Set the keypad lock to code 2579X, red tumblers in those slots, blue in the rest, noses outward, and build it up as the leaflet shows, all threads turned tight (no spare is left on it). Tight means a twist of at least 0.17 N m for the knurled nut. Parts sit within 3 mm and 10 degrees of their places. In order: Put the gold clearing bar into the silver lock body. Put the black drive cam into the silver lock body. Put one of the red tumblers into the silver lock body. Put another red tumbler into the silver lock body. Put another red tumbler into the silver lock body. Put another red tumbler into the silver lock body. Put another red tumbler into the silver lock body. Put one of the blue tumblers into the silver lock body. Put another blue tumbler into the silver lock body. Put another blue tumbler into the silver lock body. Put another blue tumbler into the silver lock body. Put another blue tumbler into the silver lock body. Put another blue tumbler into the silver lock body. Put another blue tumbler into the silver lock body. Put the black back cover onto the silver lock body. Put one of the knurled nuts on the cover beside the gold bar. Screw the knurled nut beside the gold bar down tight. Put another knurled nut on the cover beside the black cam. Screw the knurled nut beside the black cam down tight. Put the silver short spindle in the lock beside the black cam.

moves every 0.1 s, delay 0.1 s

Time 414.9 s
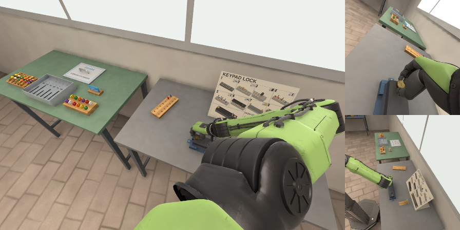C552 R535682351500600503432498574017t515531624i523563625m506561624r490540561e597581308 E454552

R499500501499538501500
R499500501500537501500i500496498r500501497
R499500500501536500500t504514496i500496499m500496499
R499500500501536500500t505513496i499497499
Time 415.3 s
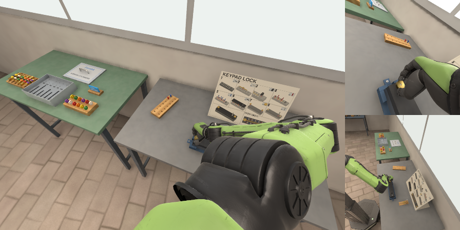C552 R536682352499600501478499598016t513530624i524563625m506561624r490541558e597591301 E454552

R498500501500536500500m500497499r500501499
R498500501499537500500t507512497
R497499502499538500500m500499500r500501499
R497499502499539501500t508512497i500495499r500501499
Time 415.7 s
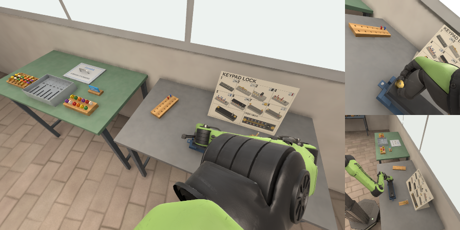C552 R536682351500600501529499596015t513531624i523564625m506559624r490542556e591607292 E454552

R497499502499539501500
R498499502500539500500t508511497
R498499503501539500500t508510497i499497499m500500499
R498499503502539500500t506508498i499498499
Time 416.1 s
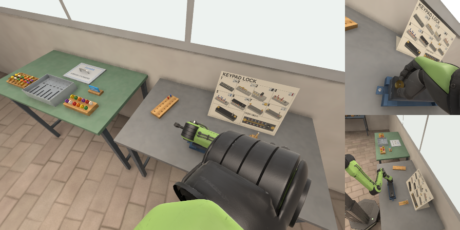C552 R536682351500600500575500566016t514530624i524563625m506559624r490543555e578620291 E454552

R498500502503536499500t502503499i500499500m500499500
R498500502503530499500t500501500i501501501m500500501
R499499501503518499500t500499500i500503500m500502500
R499499501t502498500i500504500m500503500
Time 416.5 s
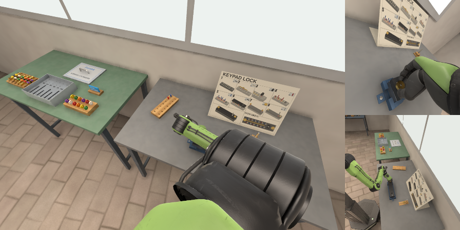C552 R536682351501600503596498526020t512528624i524563625m506561625r490543555e566627293 E454552

R499500501500502500500t502498500i500505500m500504500
R499500500t503496500i500504500m500507500r500498505
R499500499500501500500i500503500m500506500r500499505
Rt501498500r500499505
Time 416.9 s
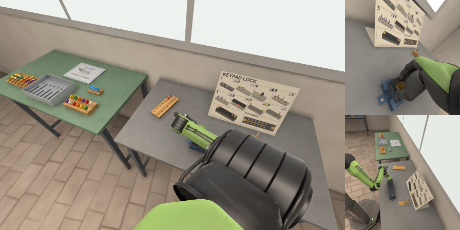C552 R535682351502600504597498523029t514524624i524569625m506567625r490541558e564627294 E454552

R500500499500498500500r500499506
R501500500498485501500
R501500500496471501500
R501499500497459501500r500500501
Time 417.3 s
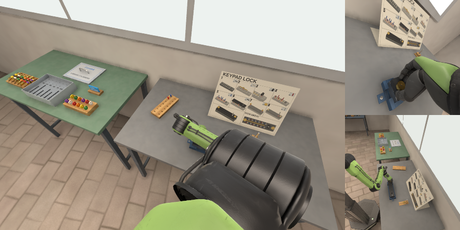C552 R536682351501600503595498531032t515523624i524570625m506570625r490540564e566627293 E454552

R500499500499453501500r500500501
R499500500500452500500
R498500500501453499500
R499500500501456500500
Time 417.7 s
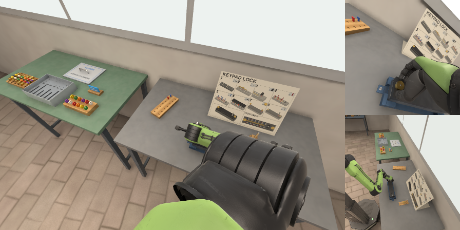C552 R535682351500600500550500586032t515523624i524570625m506570625r490540566e582617290 E454552

R499500499501459500500t500504500i500497500m500497500
R499500499501465501500t500508500i500493500m500493500
R499500500500472502500t501507499i500497500m500498500r500500499
R499500500500484502500t500501500i500498500m500499500r500500501
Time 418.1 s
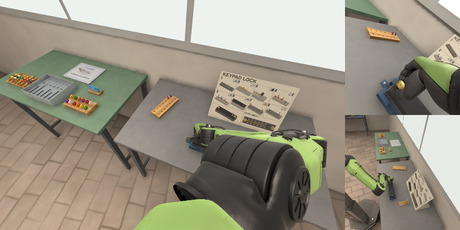C552 R535682351500600502497498600022t515528624i524565625m506565625r490540566e594601294 E454552

Ri500496500m500496500
Rt500498500m500496500r500500501
R500500500500502500500t500499500i500496500m500496500
R500500500500509499500t501510498i499497499m500497499r500500498
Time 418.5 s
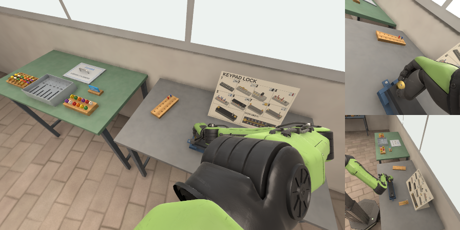C552 R535682351499600501487498599021t515527624i524562625m506563625r490540567e596595297 E454552

R500500499500517499500t502521494i498492497m500493496r500500497
R500500499500524499500t502524492i498490496m499491495r500500497
R500500500499527500500t503518494i498491497m499493497r500500497
R501500500499529500500i498490496r500500497
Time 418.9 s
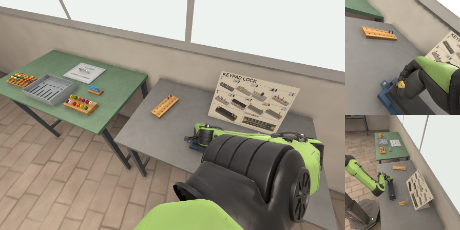C552 R535682351500600501514499599016t513531623i524562625m506561624r490540564e593603293 E454552

R501500500499529500500r500500497
R501500500499529500500t505520493i498489496m500492497r500500497
R500499500499528500500t506518494i498490497m500494498r500501497
R500499500500528500500t507520493i498489496m500493497r500501497
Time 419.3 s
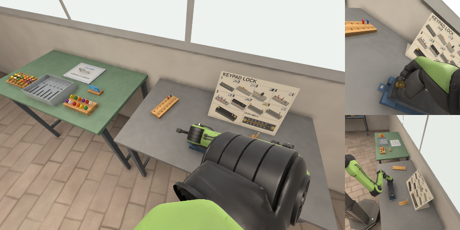C552 R535682351499600500553500585015t511531623i524562625m505561624r490540560e584615290 E454552

R500500500500529500500t508523492i498488496m500491496
R500500500500529499500t509523491i498487495r500501498
R500499500501528499500
R500499501502526499500t511522492m500493497r500501499
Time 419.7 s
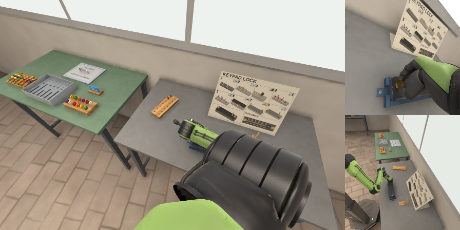C552 R535682351500600500583500556013t510532623i524562625m506559623r490542557e574623291 E454552

R500499501502522499500
R500499501501513499500t512520493i497488496m500495498
Rt510515495i498491497m500496498
Rt504505499i499497499m500499499
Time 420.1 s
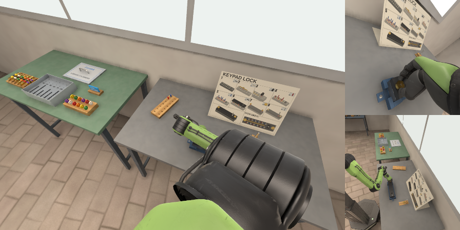C552 R535682351501600502594499533013t509532623i524562625m506559624r490543556e567627293 E454552

Rt500499500i500501500m500501500
Rt500498500i500502500m500502500
R499500501t501497500i500503500m500503500
Rt501497500i500504500m500504500
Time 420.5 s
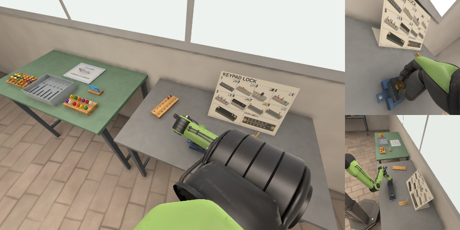C552 R535682351501600502594498533018t508529623i524563625m506561624r490543556e567627293 E454552

Rt504494501i500505500m500508501r500498504
Rt505495501i500504500m500508501r500499505
Ri499503500r500500506
Rt503499501r500499506
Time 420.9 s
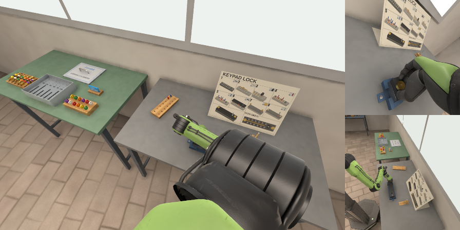C552 R535682351501600502594499533031t513524624i524569625m506570624r490541560e566627293 E454552

Rm501500501
hold
Rr500500501
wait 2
R501500500499486501500
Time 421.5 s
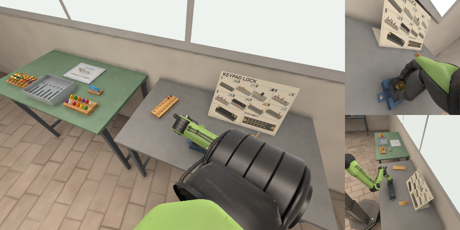C552 R535682351501600502594499533032t515523625i523570625m507570626r490540566e566627293 E454552

R501500501498472501500
R501499501498461501500
R500499500500457500500
R500500499501455500500
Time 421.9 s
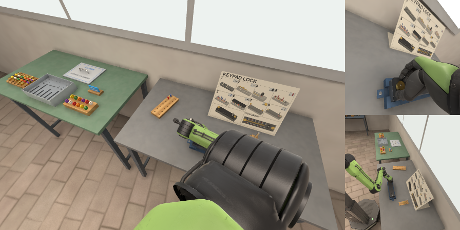C552 R536682351500600500578500563032t515523625i523570625m507570625r490540566e575622291 E454552

R499500499501457500500
R498500500501459500500
R499500500501462500500t500506500i500498501m500495500
R499500500501468501500t500507500i500490501
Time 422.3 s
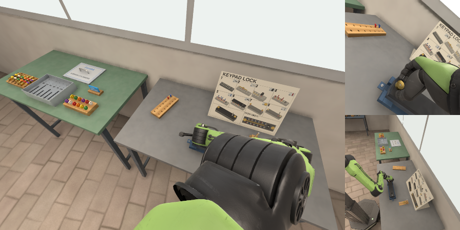C552 R536682351501600501525499597032t515523625i523570625m507570625r490540566e590608292 E454552

R499500500500474502500t500507499m500494499
R499500500500485501500t500506500m500494500
R500500500t501507498i500497498m499497499
Rt502516495i499492497m499495498r500500498
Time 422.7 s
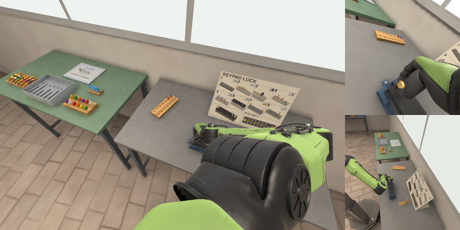C552 R535682351499600501488498599019t515529625i524563626m507563625r490540566e596596297 E454552

R500500500500502500500t502523491i498488495m499492495r500500497
R500500500500509500500t502520493i498489496m500494497r500500497
R500500501500517500500t502520493i498487496m500493498r500500497
R499499501500524500500t503522493i498486496m500493498r500500497
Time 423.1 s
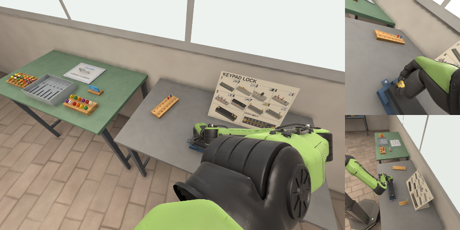C552 R535682351499600501492499600015t515531624i524563625m506560623r490540563e595597296 E454552

R500499500500527499500t504520493i498488496m500494498r500500497
R500500500499529499500t505521493m500493497r500501497
R500500500499529500500t507518494i497491497m500494497r500501497
R500499500499529500500t509517495i498492497
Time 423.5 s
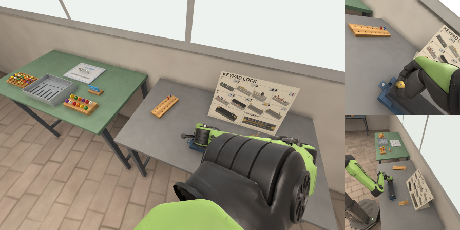C552 R535682351500600501529499596015t510531624i525561625m506561625r490541559e589609291 E454552

R500499500500529500500t510515496m499495498r500501498
R500500500500529500500t511514496i498492497m500497499
R500500501500529500500t513514496r500501499
R498499502501529500500i497491497m500500501
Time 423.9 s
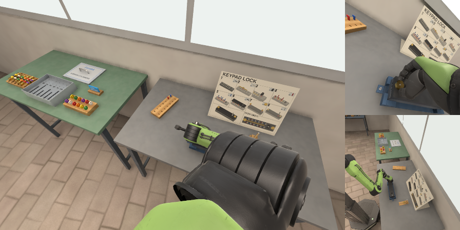C552 R536682351500600500566500576013t509532623i525562625m506558623r490542556e580619290 E454552

R497499502501528500500
R497499503502526499500t513514496
R499500502502522499500t512514496m500498498
R500500502502513499500
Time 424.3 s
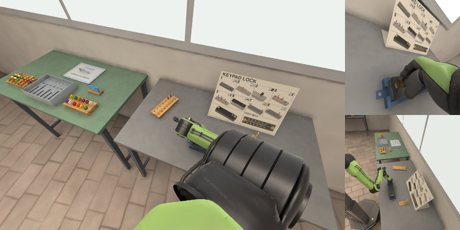C552 R535682351500600501588500548014t511532624i524562625m506559624r490543556e569625292 E454552

Rt509510498i499493498m500497499
Rt503503499i499498499m500499500
Rt500499500i500501500m500501501
Rt501498500i500502500m500503501
